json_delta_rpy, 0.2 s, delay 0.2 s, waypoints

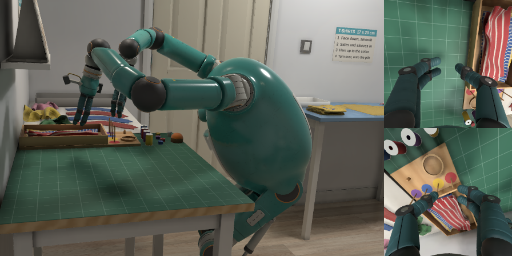R 476 66 124, 14 4 -99, 5 100 5, 36, tips 0 -27 145, 12 26 147, -12 26 147. L 573 240 129, 28 -3 -96, 32 -94 13, 26, tips 0 22 145, 12 -21 146, -12 -21 146. Base. Camera 207 1540 412, 0 -98 -22, -100 -1 6

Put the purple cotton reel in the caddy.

{"right": {"position": {"x": -29.0, "y": -21.5, "z": -2.9}, "rotation": {"roll": -0.7, "pitch": 2.7, "yaw": -10.9}, "thumb": {"thumb_x": 0.0, "thumb_y": -0.1, "thumb_z": 0.0}, "index": {"index_x": 0.0, "index_y": 0.1, "index_z": -0.1}, "middle": {"middle_x": 0.0, "middle_y": 0.1, "middle_z": -0.1}}, "left": {"position": {"x": -40.8, "y": 9.3, "z": -4.5}, "rotation": {"roll": -5.8, "pitch": 2.6, "yaw": -0.5}, "thumb": {"thumb_x": 0.0, "thumb_y": 0.1, "thumb_z": 0.0}, "index": {"index_x": 0.0, "index_y": -0.1, "index_z": -0.1}, "middle": {"middle_x": 0.0, "middle_y": 0.8, "middle_z": -0.1}}, "base": {"forward": 0.2, "left": -0.3, "turn_left": 0.0}}
